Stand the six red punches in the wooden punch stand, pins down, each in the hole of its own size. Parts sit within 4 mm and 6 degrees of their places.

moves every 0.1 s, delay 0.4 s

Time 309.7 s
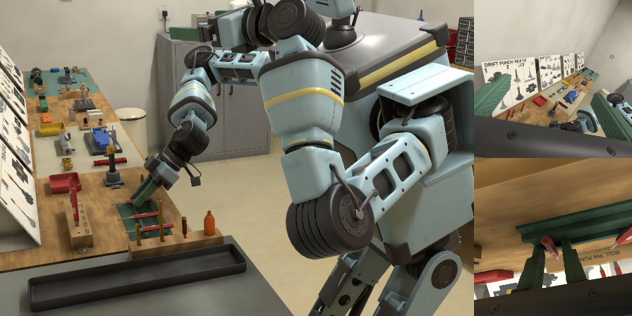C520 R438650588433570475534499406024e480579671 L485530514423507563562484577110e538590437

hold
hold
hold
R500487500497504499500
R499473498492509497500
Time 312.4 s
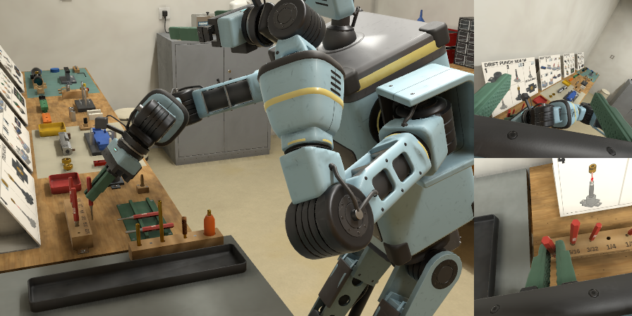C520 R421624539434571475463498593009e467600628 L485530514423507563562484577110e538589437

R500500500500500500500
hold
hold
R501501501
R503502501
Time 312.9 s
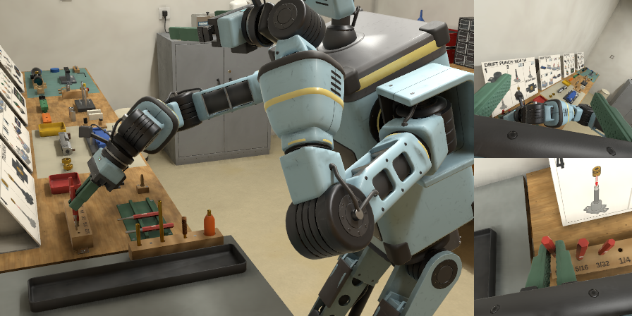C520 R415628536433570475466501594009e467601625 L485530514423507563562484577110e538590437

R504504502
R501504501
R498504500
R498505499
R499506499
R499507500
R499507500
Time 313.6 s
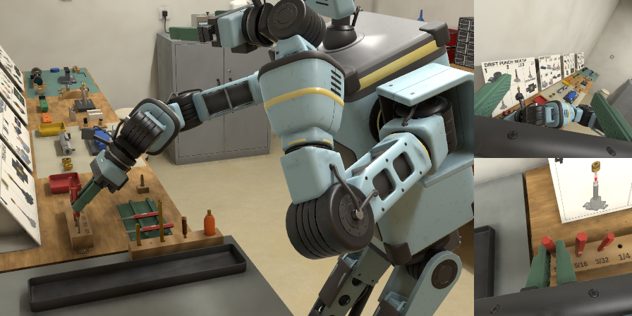C520 R416630537433570475466501594009e468602625 L485530514423507563562484577110e538590437

R500505500
R500506500
R500506500
R500506500
R500506500
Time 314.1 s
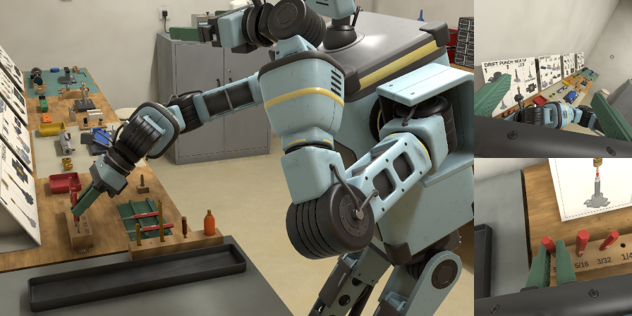C520 R416632537434571475466501594009e468603625 L485530514423507563562484577110e538590437

R500506500
hold
hold
hold
R500502500500500499511
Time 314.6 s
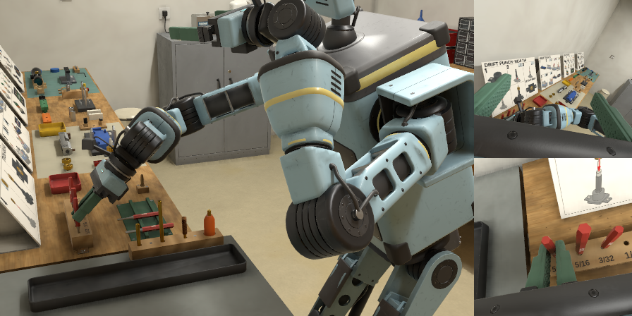C520 R416636537433570475466501594009e469605625 L485530514423507563562484577110e538590437

hold
hold
R500500500
hold
hold
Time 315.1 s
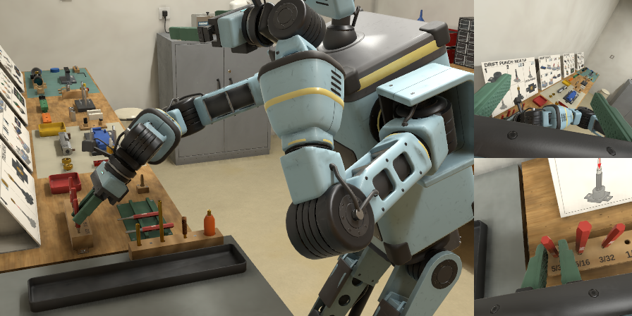C520 R416637537434571475466501594020e469605625 L485530514423507563562484577110e538590437

R512492505501499501500
R525485510504496502500
R529485511514484506500
R526490509526472510500
R522493508532467512500e493474510
R519496508533465512510e493472508
R518498507533465512500e494475507
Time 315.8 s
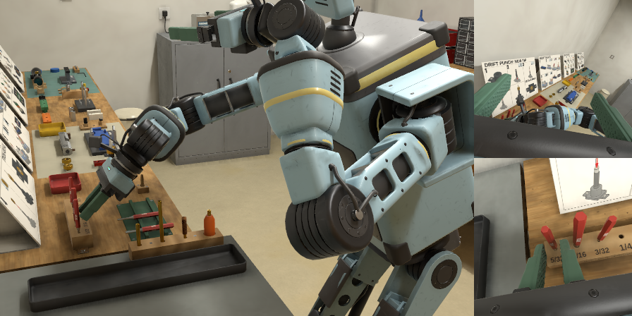C520 R421634539433570475463498593020e469604628 L485530514423507563562484577110e538590437

R517499506532466512500e495477504
R517499506532466513500e496477502
R516500506533465513500e497477502
R516501506533465512500e497477500
R515500505533466512500e497476498
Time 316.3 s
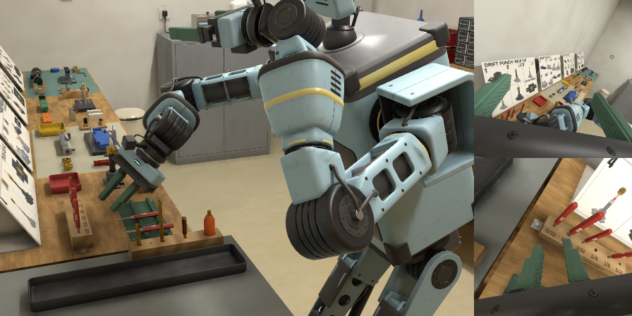C520 R433630543433570475427446542030e466592634 L485530514423507563562484577110e538590437

R516500506533466512500e498476497
R516499506532466512500e499475496
R517501506533466512500
R518502506533466512500
R519504506533466512500
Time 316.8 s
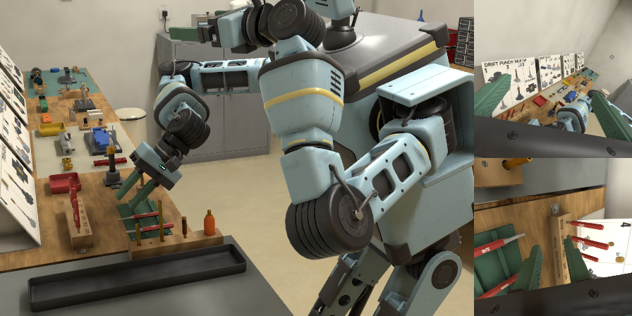C520 R442630546433570475443430457030e464580634 L485530514423507563562484577110e538590437

R519508507532467512500
R516515506526473510500
R511521504518481506500e499495487
R505515502510490503500
R501505501
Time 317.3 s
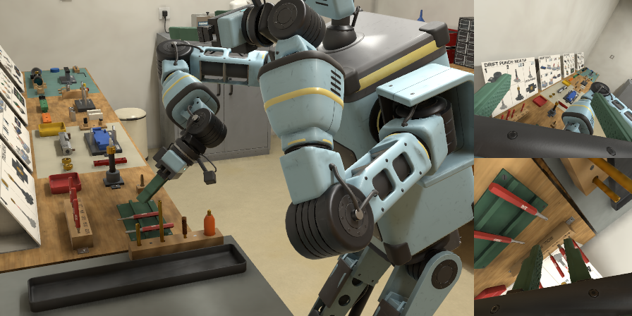C520 R451631549433570476503470405030e464567631 L485530514423507563562484577110e538590437

hold
hold
R498510497499500500495
R496520495
R496523495499499500500
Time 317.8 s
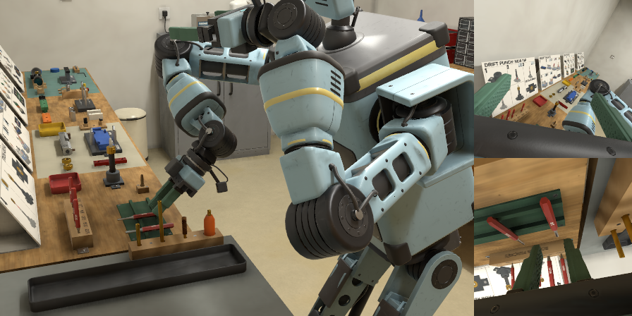C520 R456638551432570476534500406030e463564625 L485530514423507563562484577110e538590437

R498518497
R500514499
R500511500
R500507500
hold
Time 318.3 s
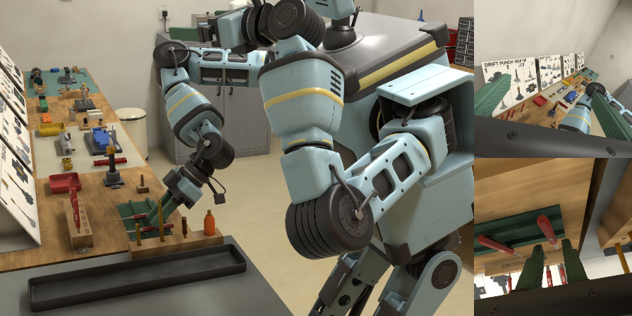C520 R454645549432569475535499406025e463569624 L485530514423507563562484577110e538590437

hold
R500499500500500500475
hold
hold
hold
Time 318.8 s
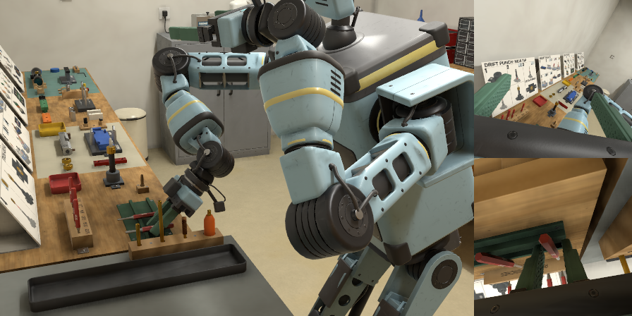C520 R454649549432569475535499406025e463573623 L485530514423507563562484577110e538590437

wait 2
R499487500
R498475501498502499500
R495468503488513495500
R490469505477525491500
R485475507470532488500e503505529
R483483508468534487500
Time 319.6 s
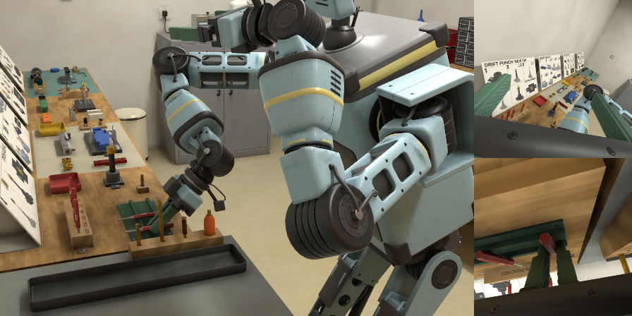C520 R454647549432569474535499406011e463571623 L485530514423507563562484577110e538590437

R482488509468534488500
R482491509468534488500
R482493509467535488500
R482494509468535487500e506515517
R482494508468535487500e506513515
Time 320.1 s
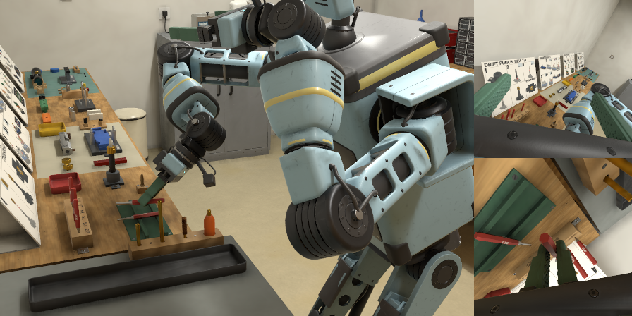C520 R449633552433570475489457410011e464571636 L485530514423507563562484577110e538590437

R483494508468535488500e506514513
R484495509468535488500e506515513
R483494509468535488500e506514512
R482494509468535488500e506512510
R481494508468535487500
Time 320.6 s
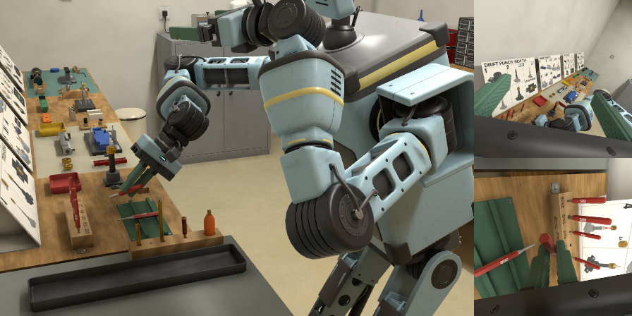C520 R439629557433570475434429474011e467580646 L485530514423507563562484577110e538589437

R479494508468535487500
R475494509469534488500
R468495506473530490500
R463497501479523492500e498505494
R465501495489513496500e495501488
